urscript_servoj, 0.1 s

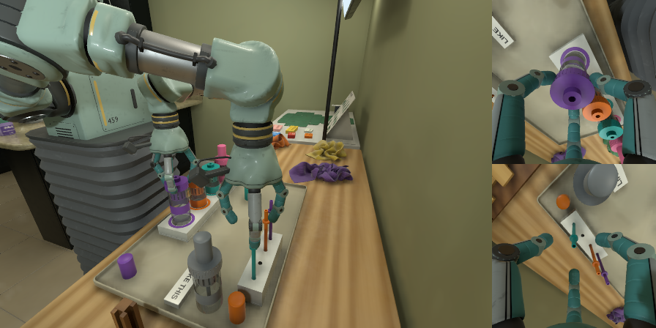R joints 110 23 -127 63 -86 89 71, 626 -228 178, 0 0 -100, -39 92 0, 67, tips 0 -41 147, 36 21 146, -36 21 147. L joints 91 -3 -88 102 -125 112 -112, 366 -111 157, 0 0 -100, -100 1 0, 53, tips 0 32 146, 31 -18 146, -30 -18 146. Torso joints 404. Base. Camera 739 -537 431, -35 85 -39, 93 37 -2
servoj([1.9136, 0.4062, -2.2091, 1.1008, -1.5061, 1.5480, 1.2407]) # right
rq_move(135) # right
set_thumb([0.000, -0.041, 0.147]) # right
set_index([0.036, 0.021, 0.146]) # right
set_middle([-0.036, 0.021, 0.147]) # right
servoj([1.5918, -0.0542, -1.5362, 1.7801, -2.1868, 1.9498, -1.9526]) # left
rq_move(161) # left
set_thumb([0.000, 0.032, 0.146]) # left
set_index([0.031, -0.018, 0.146]) # left
set_middle([-0.030, -0.018, 0.146]) # left
set_torso([0.404])
set_base([0.000, 0.000, 0.0000])

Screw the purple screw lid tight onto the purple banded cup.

servoj([1.8831, 0.4094, -2.2062, 1.1055, -1.5126, 1.5157, 1.2605]) # right
rq_move(175) # right
set_thumb([0.000, -0.029, 0.147]) # right
set_index([0.026, 0.015, 0.146]) # right
set_middle([-0.026, 0.015, 0.147]) # right
servoj([1.5713, -0.0489, -1.5419, 1.7954, -2.2064, 1.9506, -1.8914]) # left
rq_move(187) # left
set_thumb([0.000, 0.014, 0.139]) # left
set_index([-0.002, -0.004, 0.131]) # left
set_middle([0.000, -0.004, 0.132]) # left
